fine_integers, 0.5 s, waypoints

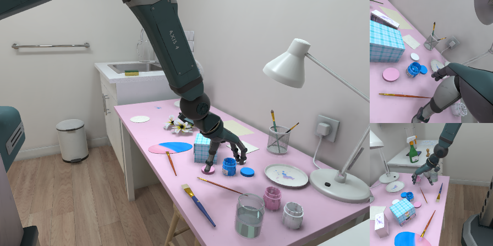R 138 -589 93, 0 -1 -100, 11 -99 1, 96, tips 15 -12 123, 21 106 124, 4 106 125. Camera -411 -247 470, 87 -34 -36, -36 -93 1
13819,-58941,9335,31293,1658,14,9600,1501,-1200,12308,2122,10561,12426,403,10622,12530

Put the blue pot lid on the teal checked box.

15954,-64904,9111,31183,2701,-453,6285,1519,772,12450,2110,8663,12567,409,8776,12530
